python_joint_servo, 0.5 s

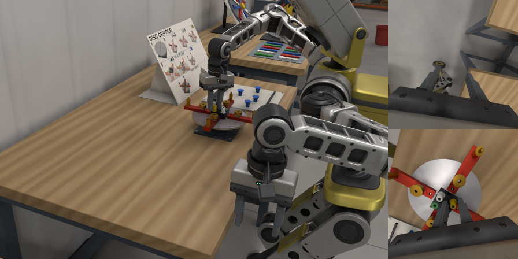R joints 114 26 -112 104 -72 75 115, 415 -80 97, 0 0 -100, 70 71 0, 24. L joints 82 137 -68 115 -77 103 -108, 107 548 162, 0 -1 -100, 100 1 0, 61. Torso joints 336. Base. Camera 12 1158 662, 32 -83 -45, -92 -38 5
right.servo_j([1.983, 0.461, -1.952, 1.809, -1.248, 1.313, 2.012])
right.gripper.move(0.024)
left.servo_j([1.437, 2.387, -1.188, 2.014, -1.349, 1.793, -1.892])
left.gripper.move(0.061)
torso.move(0.336)
base.move(0.000, 0.000, 0.000)

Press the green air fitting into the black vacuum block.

right.servo_j([2.020, 0.503, -1.931, 1.806, -1.214, 1.363, 1.971])
left.servo_j([1.437, 2.388, -1.188, 2.015, -1.349, 1.793, -1.891])
